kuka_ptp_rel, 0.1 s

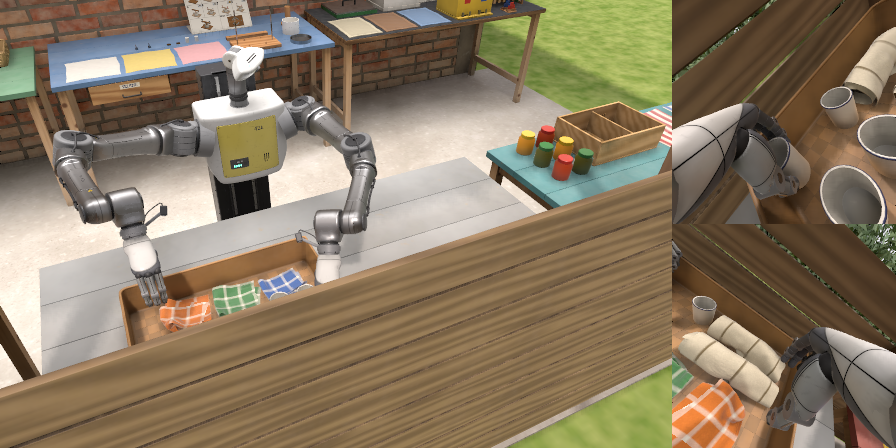R joints 99 84 -96 79 -79 53 -165, 696 -433 208, 0 0 -100, 100 0 0, 75, tips 11 5 134, 25 96 135, 7 97 136, -11 97 132. L joints 93 28 -87 46 -88 41 -163, 841 -25 97, 11 -5 -99, -90 41 -13, 50, tips 13 -15 134, 25 -79 135, 7 -84 135, -11 -79 132. Torso joints 566. Base. Camera 1764 -417 1188, -71 33 -62, 42 91 0

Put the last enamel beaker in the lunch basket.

R: GRIP(75.7)
L: PTP_REL {A1 -0.40, A2 -0.21, A3 -0.10, A4 -0.17, A5 -0.17, A6 -0.40, A7 0.01}
L: GRIP(34.7)
